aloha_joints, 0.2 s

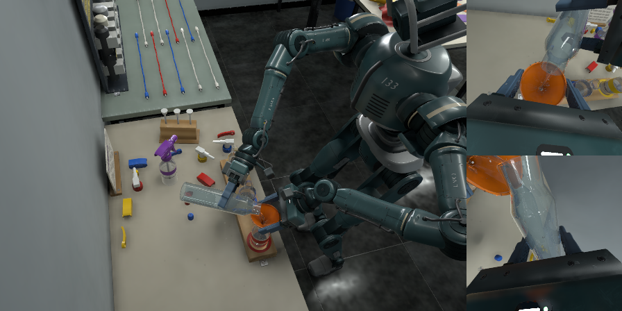R joints 106 -13 -141 64 3 -10 40, 629 178 218, 61 62 -49, 25 43 87, 55. L joints 97 63 -117 120 -146 41 -110, 526 231 187, 72 -20 -67, -28 -96 -1, 79. Torso joints 402. Base. Camera 785 681 1087, -21 -60 -78, -96 28 4
[1.697, 1.102, -2.044, 2.087, -2.546, 0.724, -1.928, 0.72, 1.849, -0.231, -2.461, 1.118, 0.061, -0.176, 0.702, 0.50, 0.402, 0.000, 0.000, 0.000]

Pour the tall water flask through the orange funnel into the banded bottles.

[1.697, 1.103, -2.043, 2.088, -2.547, 0.724, -1.927, 0.67, 1.850, -0.230, -2.461, 1.120, 0.060, -0.179, 0.701, 0.45, 0.402, 0.000, 0.000, 0.000]
